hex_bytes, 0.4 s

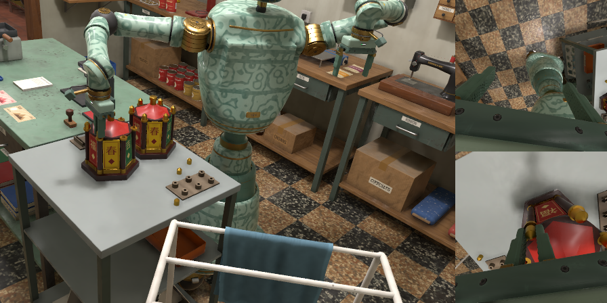R -317 676 1211, -1 100 0, -61 0 79, 17. L 486 444 1417, 1 100 0, -95 0 -31, 110. Base. Camera 852, 7 50 87, 99 -13 0

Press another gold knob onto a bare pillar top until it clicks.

7FE7F78AB8017F47FFFEE800800800800800800000800800800
